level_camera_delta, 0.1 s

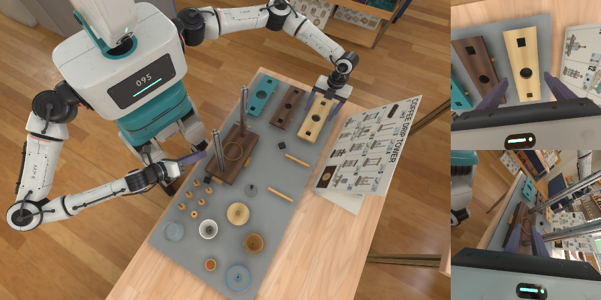R -133 823 349, 70 47 54, 69 -65 -32, 26. L 369 887 565, -8 99 -14, 87 0 -50, 100. Base. Camera 970, -4 91 40, 100 5 0

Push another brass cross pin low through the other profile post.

R477507451511502522500 L500500500 B500500500
